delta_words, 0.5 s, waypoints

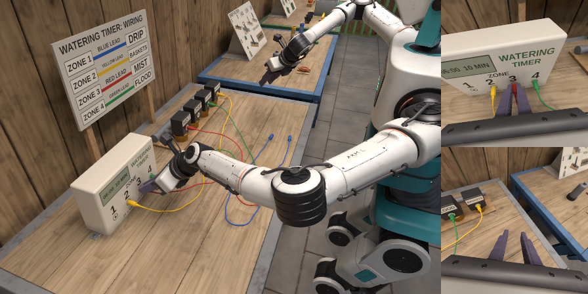R 193 547 1217, -32 78 54, 86 0 51, 34. L -228 637 662, -68 68 28, 37 0 93, 12. Base. Camera 691, 0 59 81, 100 1 0

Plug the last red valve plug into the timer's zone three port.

R left 1 down 1 tipaway 0 L left 1 near 1 tipleft 1 close 12 B500500500
